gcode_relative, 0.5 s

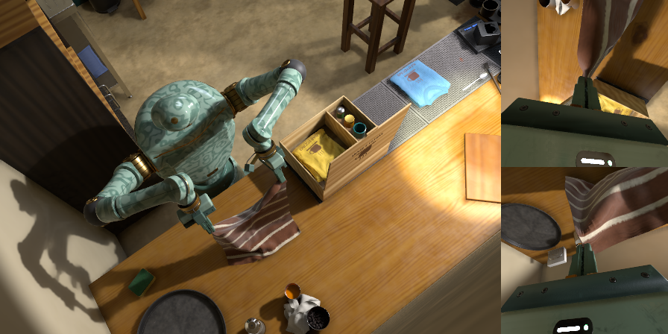R 522 -154 364, 44 1 -90, 12 99 7, 2. L 523 140 347, 44 0 -90, -90 0 -44, 2. Base. Camera 1050 -140 1650, -43 15 -89, 59 79 -15

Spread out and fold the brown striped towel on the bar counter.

T1 G91 G1 X-47.4 Y-0.4 Z-47.5 A0.0 B6.2 C-0.3 S0.0
T2 G91 G1 X-47.3 Y-0.5 Z-47.3 A0.0 B6.3 C0.0 S0.0
